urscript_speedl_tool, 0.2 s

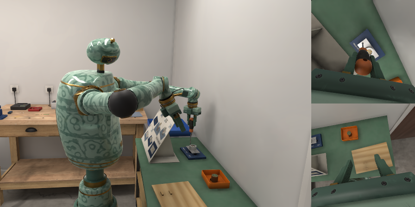R 121 333 1057, 47 88 11, 23 0 -97, 59. L 262 487 1616, 3 100 4, 79 0 -61, 32. Base. Camera 686, 1 21 98, 100 -4 0

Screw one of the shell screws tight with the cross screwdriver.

speedl(in_tool([0.000, 0.000, 0.000, 0.00, 0.00, 0.00]), a=5) # right
rq_move(119) # right
speedl(in_tool([0.002, -0.001, 0.002, -0.03, 0.01, 0.52]), a=5) # left
rq_move(255) # left
set_base([0.000, 0.000, 0.00])
